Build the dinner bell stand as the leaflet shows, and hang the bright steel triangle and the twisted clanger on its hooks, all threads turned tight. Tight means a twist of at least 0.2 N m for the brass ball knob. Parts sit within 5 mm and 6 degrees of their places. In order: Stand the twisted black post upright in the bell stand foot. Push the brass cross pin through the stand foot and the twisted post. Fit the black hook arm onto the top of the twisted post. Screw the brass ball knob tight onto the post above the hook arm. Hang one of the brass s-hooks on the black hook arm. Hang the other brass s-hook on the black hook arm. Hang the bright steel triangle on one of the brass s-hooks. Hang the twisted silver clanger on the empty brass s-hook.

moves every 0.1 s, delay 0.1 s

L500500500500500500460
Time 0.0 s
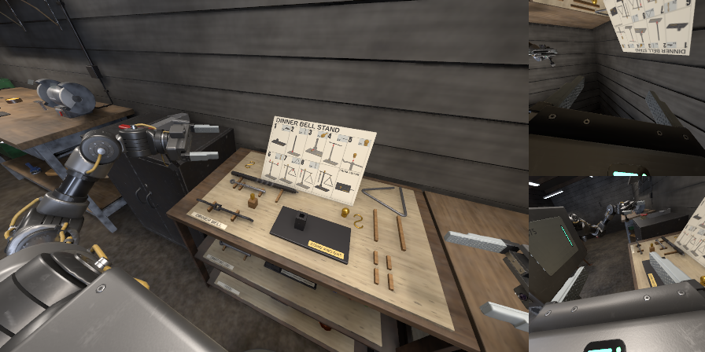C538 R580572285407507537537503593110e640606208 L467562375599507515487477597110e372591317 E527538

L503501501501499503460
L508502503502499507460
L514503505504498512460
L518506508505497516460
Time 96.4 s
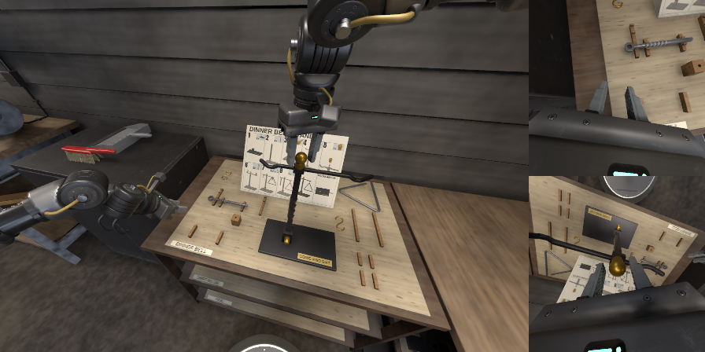C541 R522562336499600500404499473042e576487301 L423632361526580555582512444032e355576287 E500541

R502476501500501500500e491483482
R509469508499503500500e489480478
R518472517498506500500e491486484
R530484529497510500500e495496496
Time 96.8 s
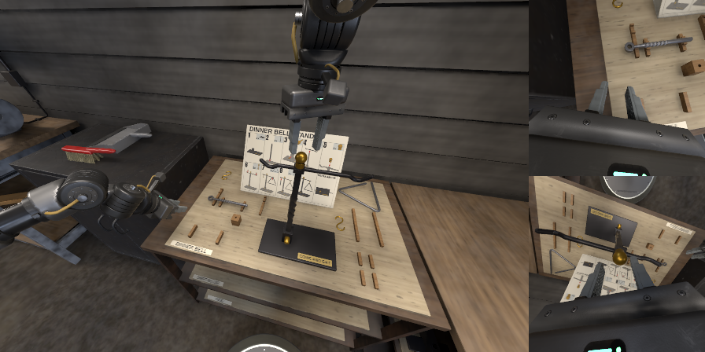C541 R524553338499600499403499475046e574481296 L424632361526580555582512444032e356576287 E500541

R539498535496513501500e500506507
R543514535496514501500e508514515
R542525530496514500500e514519520
R540535524496513499500e519522522
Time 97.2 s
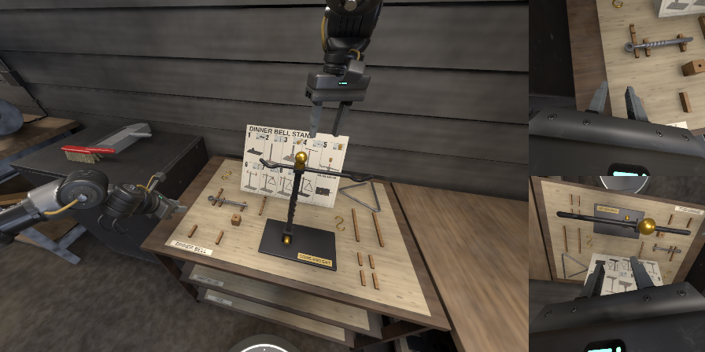C542 R539553350497600494400497492046e573482296 L423632361526580555582512444032e355576287 E500541

R537542519497512500500e524525522
R533547515497511500500
R531550512497510500500
R528551509498509499500
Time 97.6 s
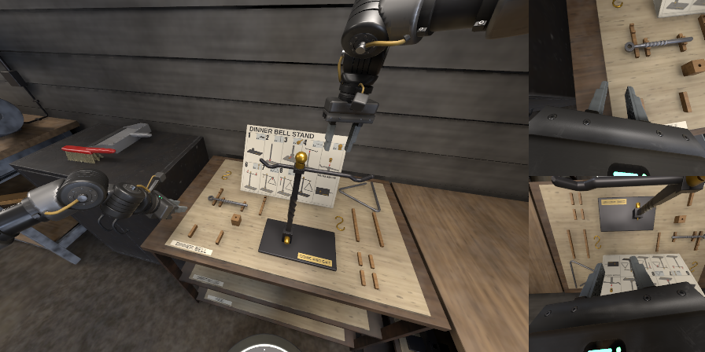C541 R553570357496599489400497508046e582492305 L423632361526580555582512444032e355576287 E500541

R526552507498508499500
R524553505498508500500
R523554503498508500500
R522555502498507500500
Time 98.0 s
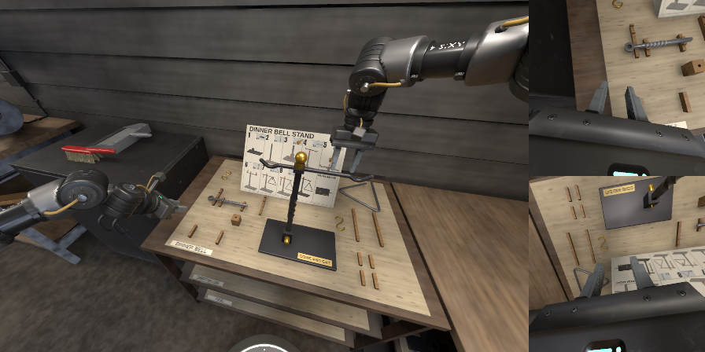C541 R563591360495599486402498520046e592505312 L423632361526580555582512444032e355576287 E500541

R522555501498507499500
R520554501498506499500e520544512
R519555500498506500500e518545511
R519556499498506500500e517545508
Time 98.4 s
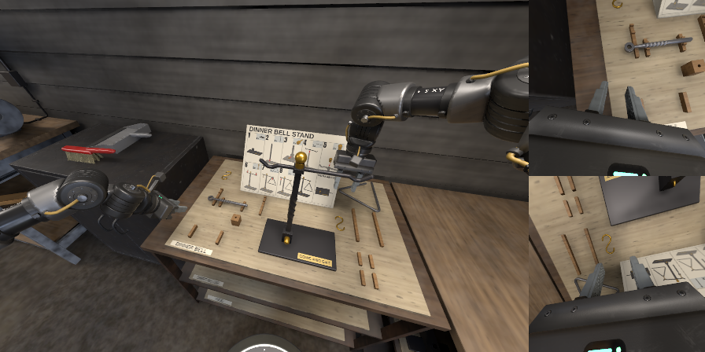C541 R571613360494598484404499528046e600521317 L423632361526580555582512444032e355576287 E500541

R518556498499506499500e514543506
R513551497499504499500e510540505
R507545495500503500500e508535503
R502536495e508531501
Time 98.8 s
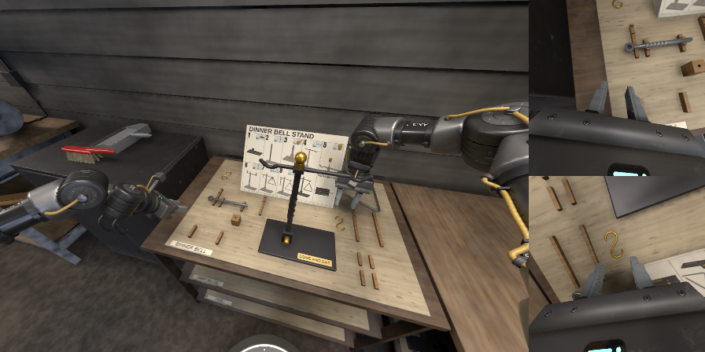C542 R577634359494598482406500535046e605538320 L423632361526580555582512444032e355576287 E500541

R499528495
R499515497500500500500
hold
R500500500
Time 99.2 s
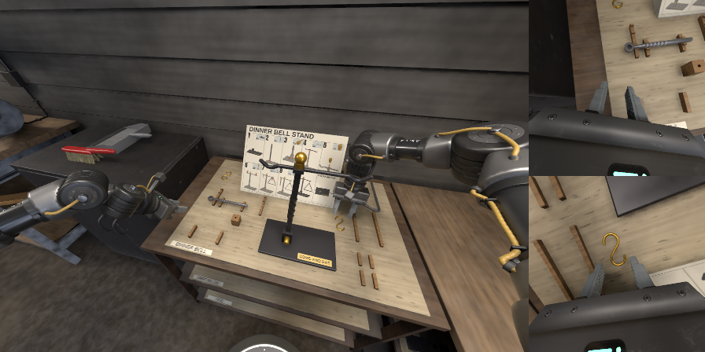C542 R577644357493598482407500536046e607548320 L423632361526580555582512444032e355576287 E500541

hold
hold
R499508499
R497516498
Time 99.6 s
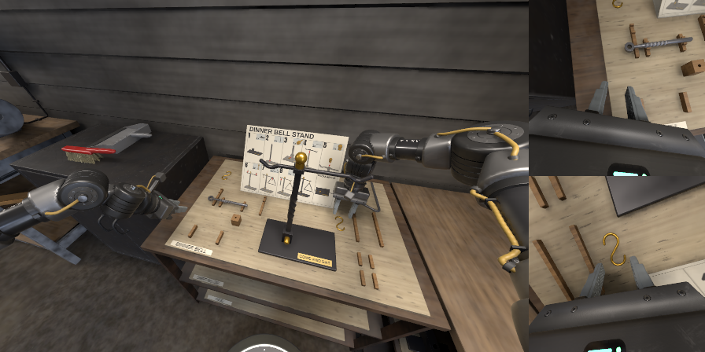C541 R578644357493598482407500536046e607548320 L423632361526580555582512444032e355576287 E500541

R497520497
R498516497501500500500
R499510498
R500504499
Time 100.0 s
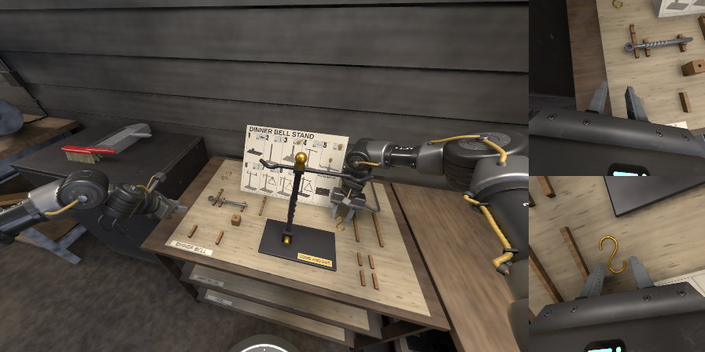C542 R577651356493598482407500536046e607552321 L423632361526580555582512444032e355576287 E500541

hold
hold
R500501500500500500460
R500501500500500500460
R500501500500500500460
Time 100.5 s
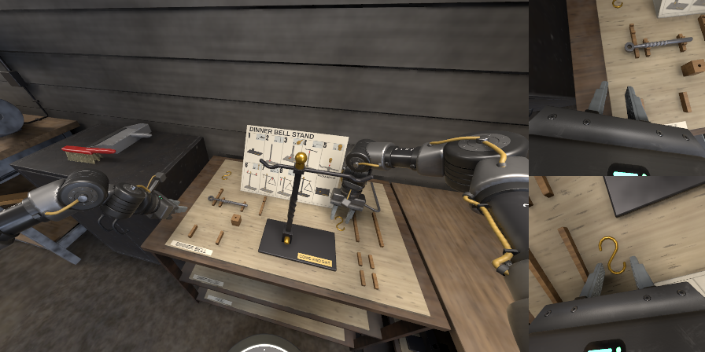C541 R577651356493598483407500536046e607552321 L423632361526580555582512444032e355576287 E500541

R500501500500500500460
hold
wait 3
R500489499
R500476499
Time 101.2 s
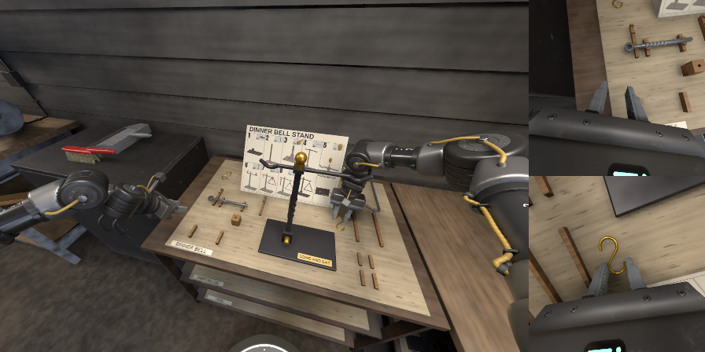C541 R577651356493598483407500536031e607553321 L423632361526580555582512444032e355576287 E500541

R500465500500499502500
R499464498500497504500
R497466496502493508500e517478488
R495470493504489511500
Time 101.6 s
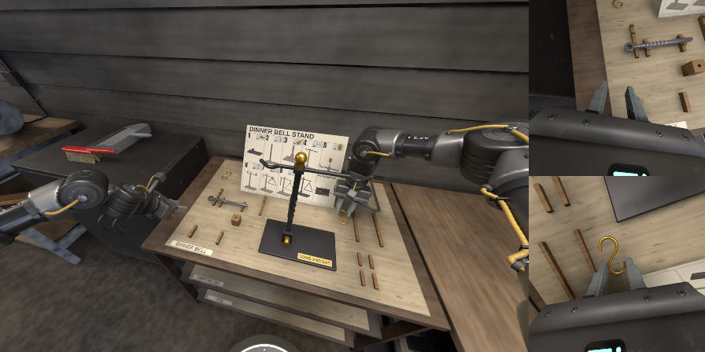C541 R576638356490598483406496533031e610546319 L423632361526580555582512444032e356576287 E500541

R495473491505487514500
R495474491506487515500
R495474491507488515500
R495474490507488514500
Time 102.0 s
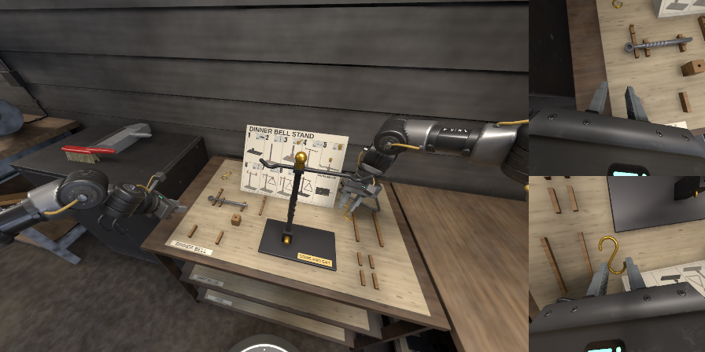C541 R574627353475596488404477516031e620540311 L423632361526580555582512444032e355576287 E500541

R496474489508487514500
R496474489509487514500
R497474488509488514500
R497474487509488514500e525499473
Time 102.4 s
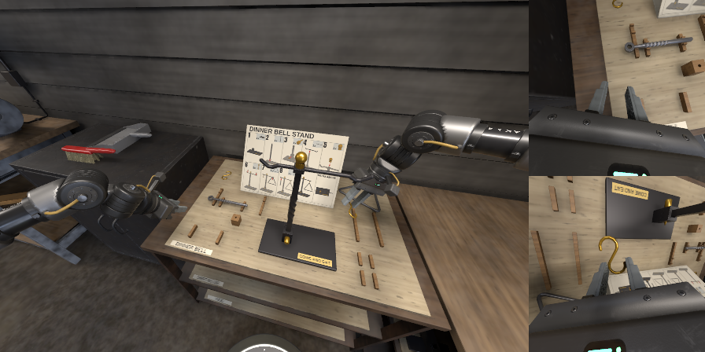C541 R572617349459591494409459496031e631538301 L423632361526580555582512444032e355576287 E500541

R498474487510488514500e524499472
R498474487511489513500e522500472
R498475487512490513500
R498474487512490513500
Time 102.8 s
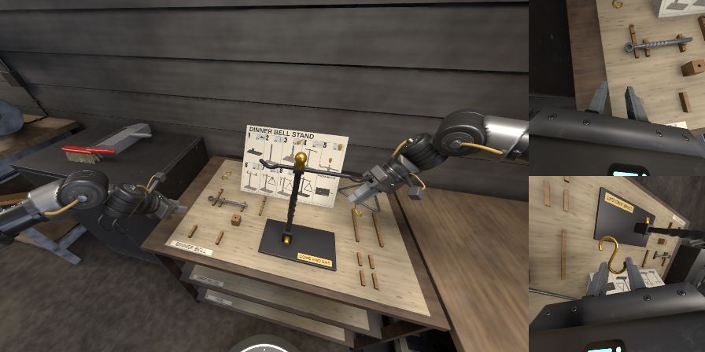C541 R571607343444583499420446475031e640539290 L423632361526580555582512444032e355576287 E500541

R498474487513490513500
R498475487513490512500
R498475487514491512500
R498475487514491512500
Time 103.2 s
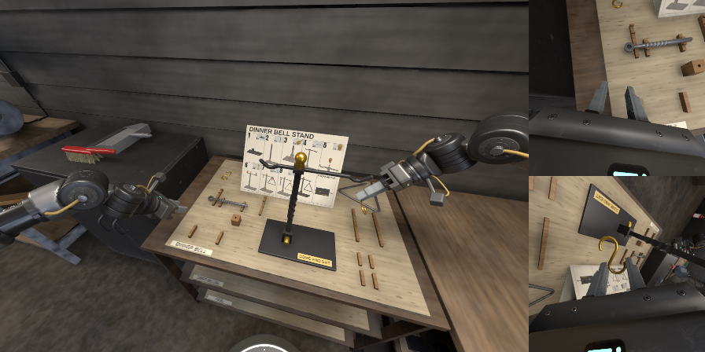C541 R570597338431572505434440455031e648541279 L423632361526580555582512444032e355576287 E500541

R499475487515491512500
R499476487515492511500
R499476488515493511500
R498476488515494511500
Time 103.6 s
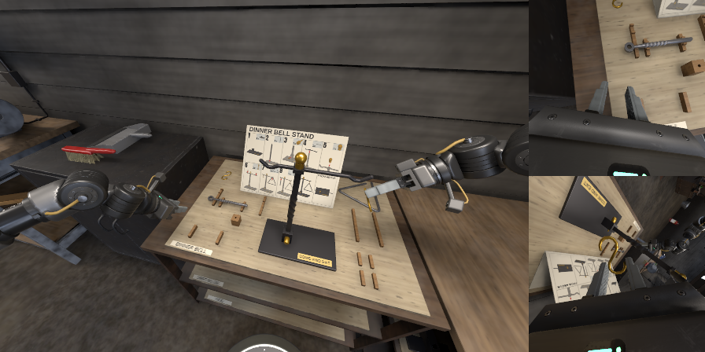C541 R570587333420560510449443436031e653545268 L423632361526580555582512444032e355576287 E500541

R498476488516494511500
R498477488517494511500
R498477490517495511500
R497477490517496510500
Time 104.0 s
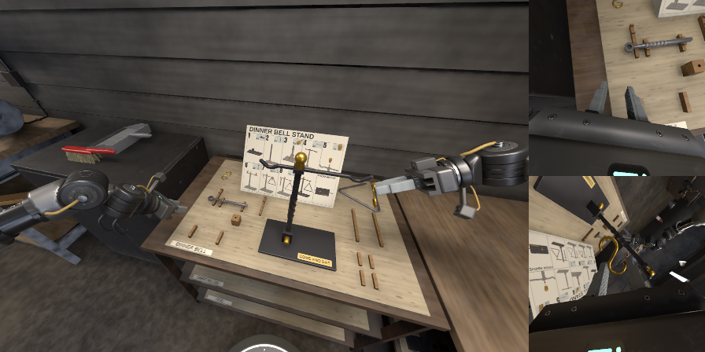C541 R569578329412545515462453420031e656549258 L423632361526580555582512444032e355576287 E500541

R497477491518497510500
R497478491518497510500
R497480493517497510500
R497482494515498508500
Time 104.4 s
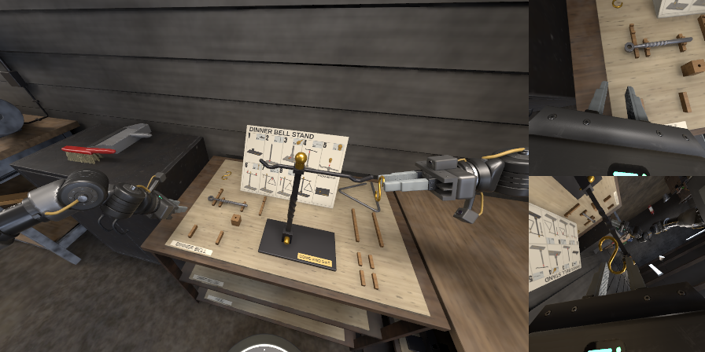C541 R568569325406529520471470409031e658552249 L423632361526580555582512444032e355576287 E500541

R497486496512499506500
R498491497508500505500
R499495499504500503500
hold
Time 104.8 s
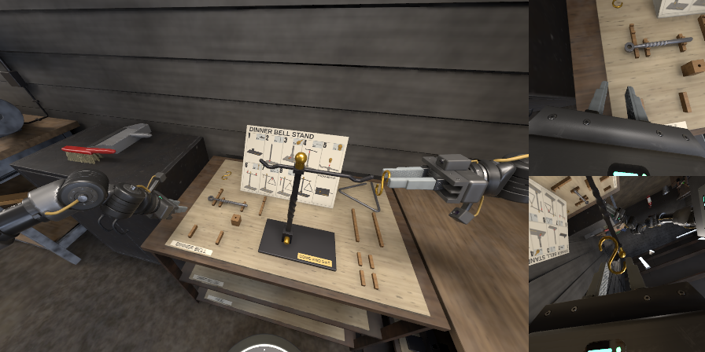C541 R567564324404518523474482405031e659554245 L423632361526580555582512444032e355576287 E500541

hold
hold
hold
R491501500501500500500
R483502501502500500500
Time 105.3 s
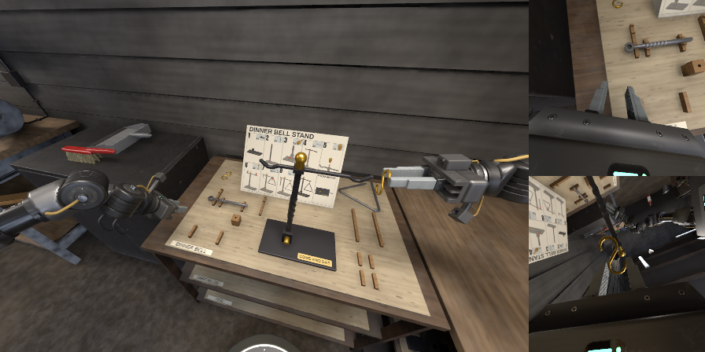C541 R567564324404518523474482405031e659554245 L423632361526580555582512444032e355576287 E500541

R478505503
R480507504
R483509504
R486509503
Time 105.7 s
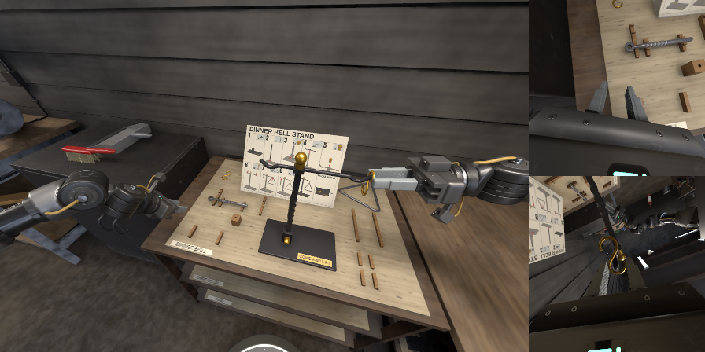C542 R559566325404517523474484405031e658553250 L423632361526580555582512444032e355576287 E500541

R488509503
R489507502
R491507502e497497508
R494506501
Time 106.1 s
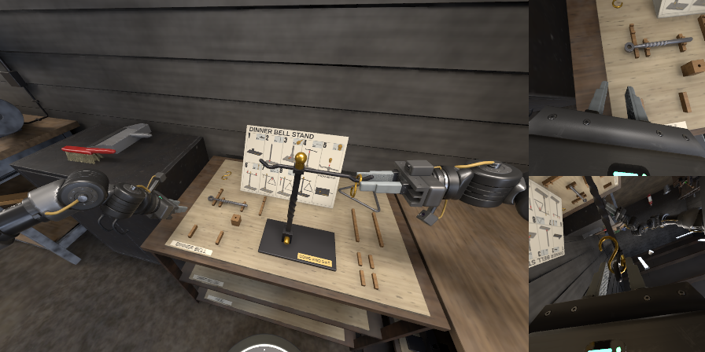C541 R554569326404517523474484405031e657553255 L423632361526580555582512444032e355576287 E500541

R497503501
hold
hold
hold
R501499500
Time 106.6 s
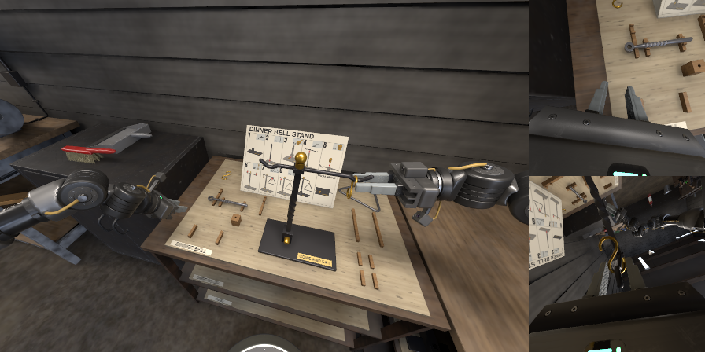C541 R553571327404517523474484405031e657552257 L423632361526580555582512444032e355576287 E500541

hold
R501499500
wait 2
R500499500501500500511
hold
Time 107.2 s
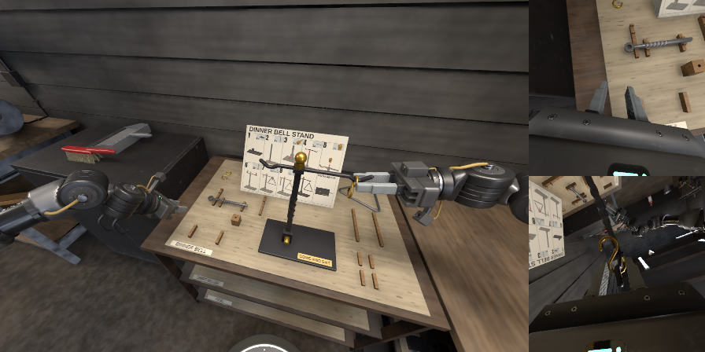C541 R553570327404517523474484405031e657552256 L423632361526580555582512444032e355576287 E500541

R500500500
hold
hold
hold
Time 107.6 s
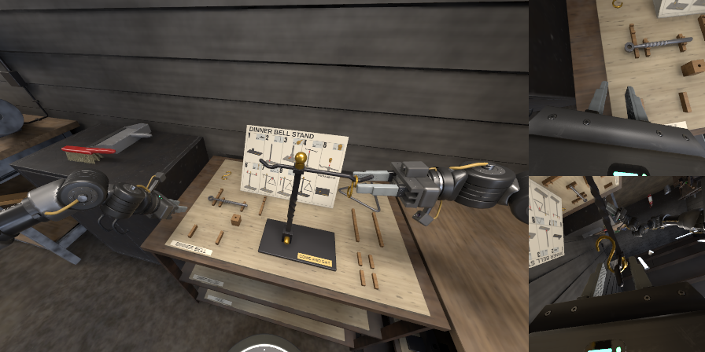C541 R553570327404517523474484405042e657552256 L423632361526580555582512444032e355576287 E500541

hold
hold
hold
hold
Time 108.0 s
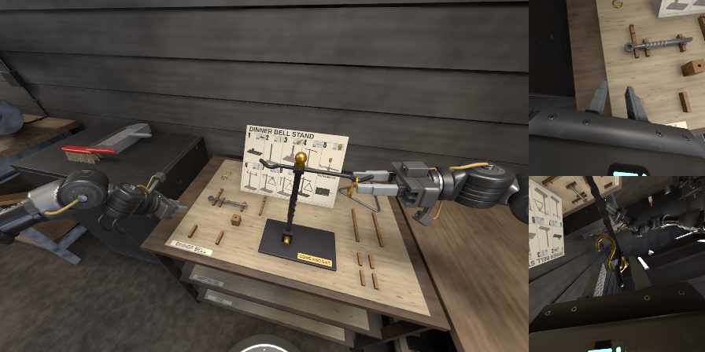C541 R553570327404517523474484405042e657552256 L423632361526580555582512444032e355576287 E500541

hold
R510498498
R521496495
R526495494
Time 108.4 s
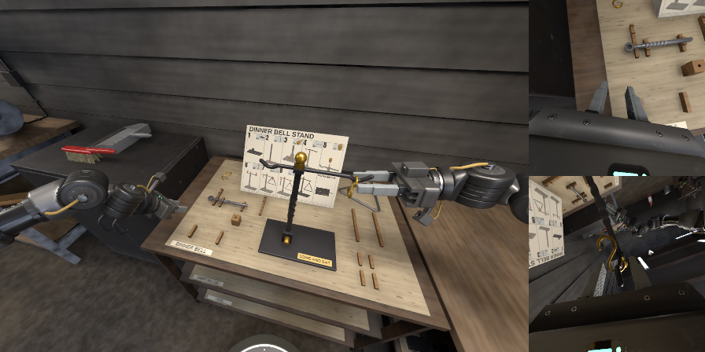C542 R554570327404517523475484405042e657553255 L423632361526580555582512444032e355576287 E500541

R522495495
R513497497
hold
hold
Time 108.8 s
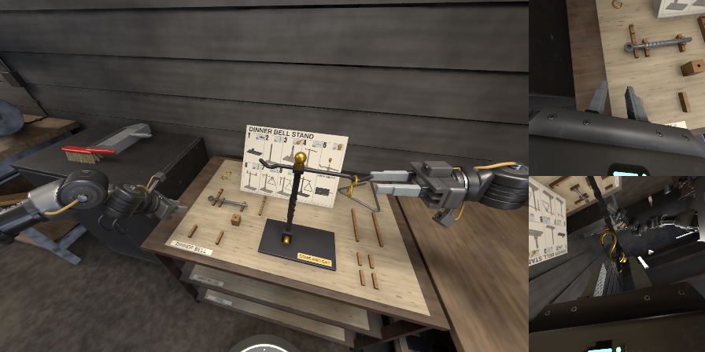C541 R562568325404517523474484405042e658554248 L423632361526580555582512444032e355576287 E500541

hold
hold
B500500495
B500500482
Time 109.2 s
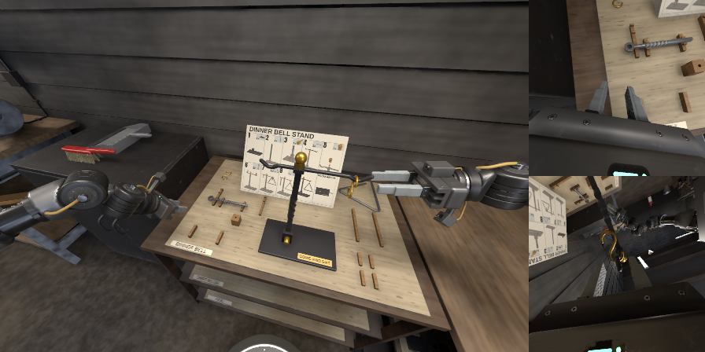C541 R563568325404517523474484405042e658554248 L423632361526580555582512444032e355576287 E500541

L501500500 B500500463
R502500499 B500500448
L503499500 B500500440
R502500499 B500500440
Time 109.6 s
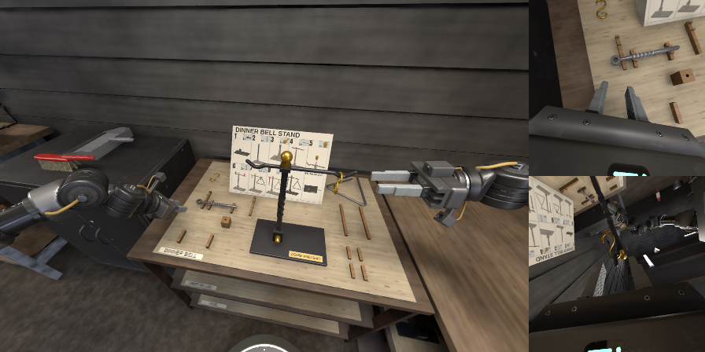C542 R563568325404517523474484405042e659554247 L424632361526580555582512444032e356576287 E500541

B500500449
R499500500 B499500465
B499500483
R498500500 L498500500
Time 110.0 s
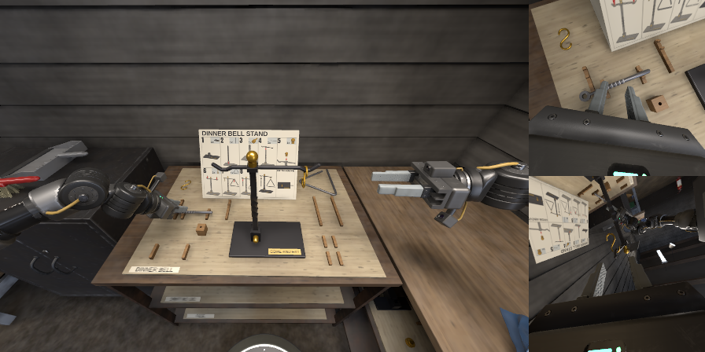C542 R563568324404517523474484405042e658554247 L424632361526580555582512444032e355576287 E500541

R498500501 L498500500
hold
hold
L500500499
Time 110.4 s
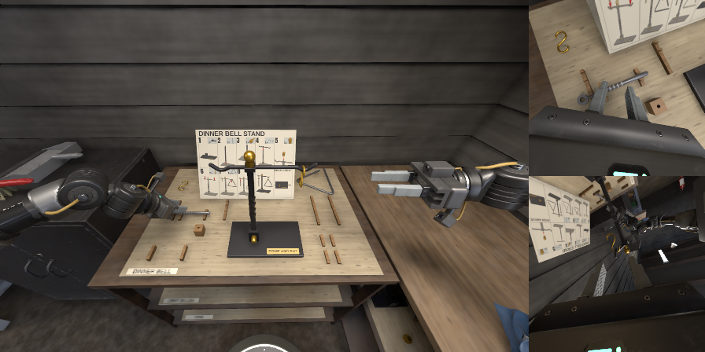C542 R563569325404517523474484405042e658554248 L424632361526580555582512444032e356576287 E500541

hold
hold
hold
R499503503499501497500 L496500511497498501514
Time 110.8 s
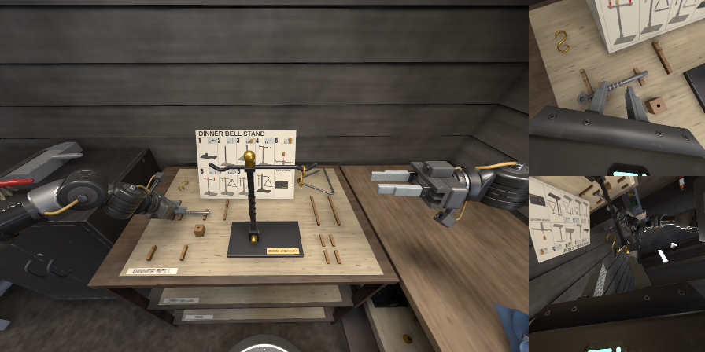C541 R563569325404517523474484405042e658554248 L423632361526580555582512444032e355576287 E500541

R498505507499502493500 L491500522494496503500
R497507511498503488500 L486498536491493504500
R497508513498503486500 L482497542489492505500
R496506511498504484500 L478494546488490506500e531480543
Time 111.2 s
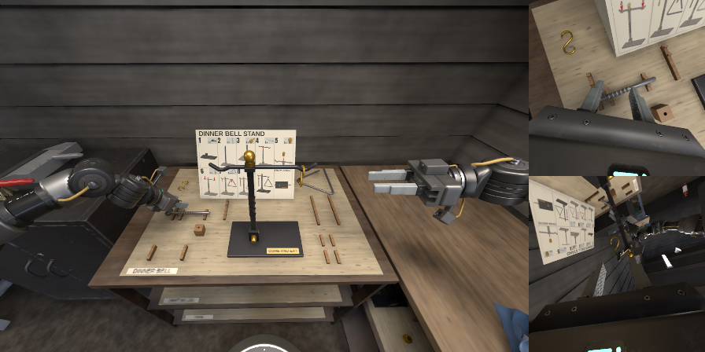C541 R562570327407525525471485405042e658552251 L420632369521584550584511447046e360575294 E500541

R497502509498505484500 L475492545488490505500e532469542
R497496505498506484500 L473492544490489503500e531467537
R497492502498506485500 L470495543492488501500e532475533
R496489499498505488500 L470506539495490497500
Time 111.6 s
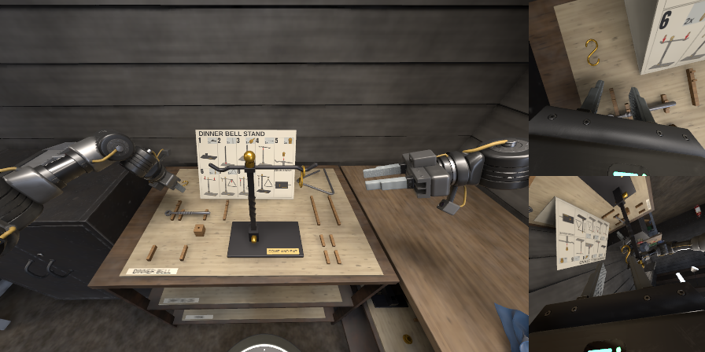C542 R561571331416545529462489408042e656547257 L412630386510592538590508457046e372565309 E500541

R497489497499504492500 L472517534498492494500
R498493497499503496500 L481527525500495494500
L492530517501497497500
L500527511
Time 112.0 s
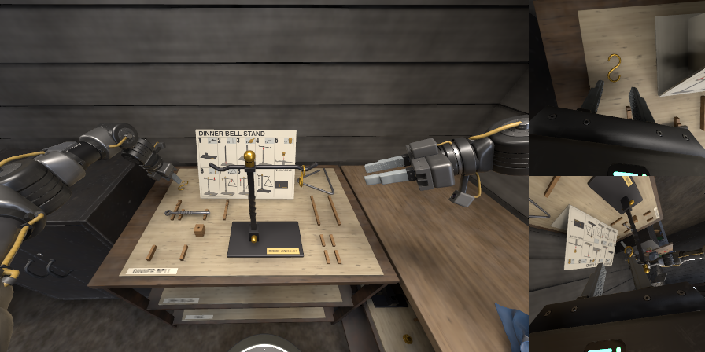C542 R560567330424555533456492411042e655542260 L402635400512593534594500467046e382564317 E500541

L502522508
L501513505
hold
hold
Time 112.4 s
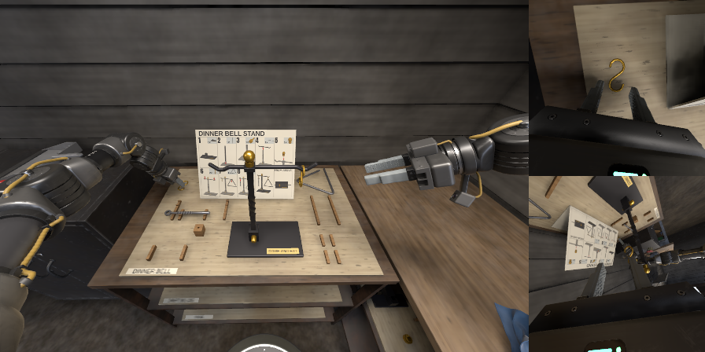C542 R560567330424556533455492411042e655542260 L402643404512593535595500467046e387569319 E500541

hold
hold
L502507503
L503514506
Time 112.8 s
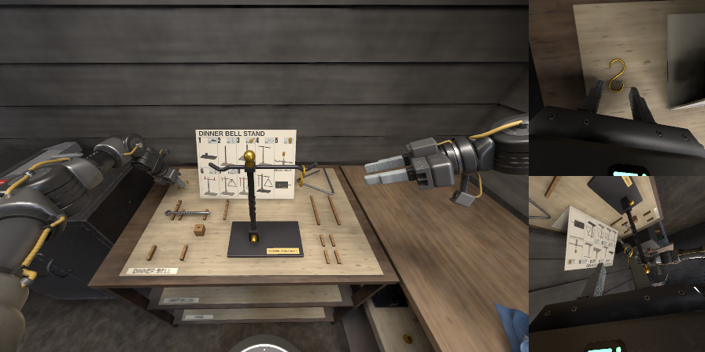C541 R560567330424556533455492411042e655542261 L402644404512593535595500467046e387569319 E500541

L503518507
L502515507
L501509503
L501504501
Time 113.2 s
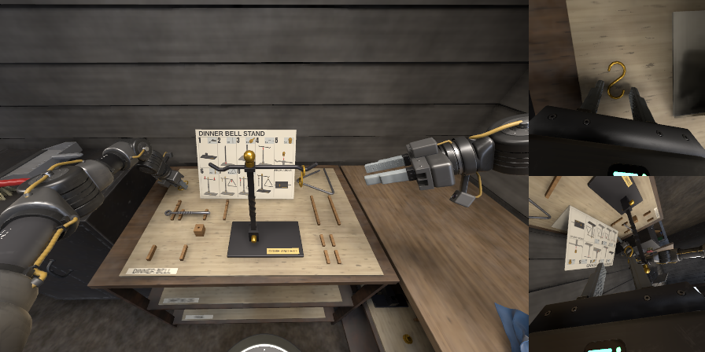C542 R560567330424556533455492411042e655542260 L403649406512593535595500467046e392572322 E500541

hold
L500501500
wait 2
L500501500500500500460
L500501500500500500460
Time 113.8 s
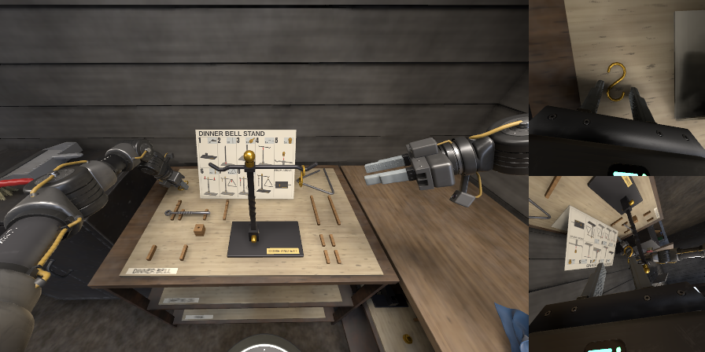C541 R560567330424555533455492411042e655542261 L403650406512593536595500468046e393572322 E500541

L500501500500500500460
L500501500500500500468
hold
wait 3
R496500512501496497504 L500489500
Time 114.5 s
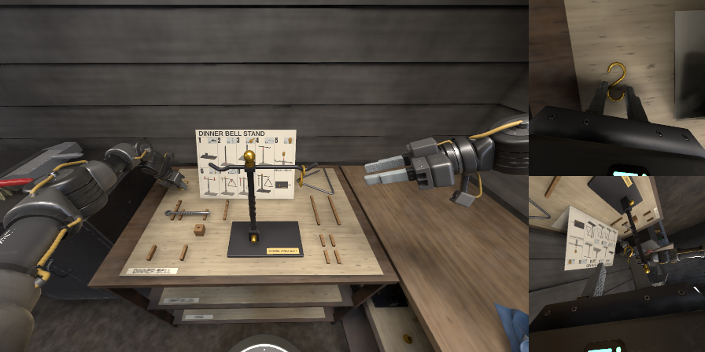C541 R560567330424556533455492411042e655542261 L403650406512593536595500468031e393572322 E500541

R491501524503493494500 L500476499
R485503537504489491500 L500465496501501499500
R480504542504486489500e470473553 L502465489501502498500
R476505543504485488500 L508467476504505496500e459500473
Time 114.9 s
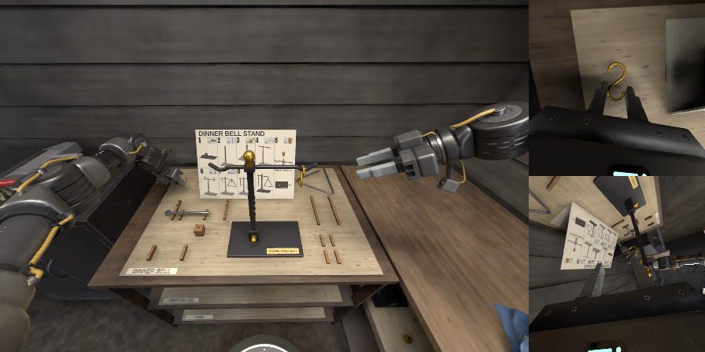C541 R557568338425560528463498407046e651538271 L403642406513592536594500467031e389569321 E500541

R474507541504485489500 L514470465507507494500
R471510538504485489500 L522472460510510492500
R468512538504484489500 L533471462512512490500
R465514536505484489500 L542473469513513490500
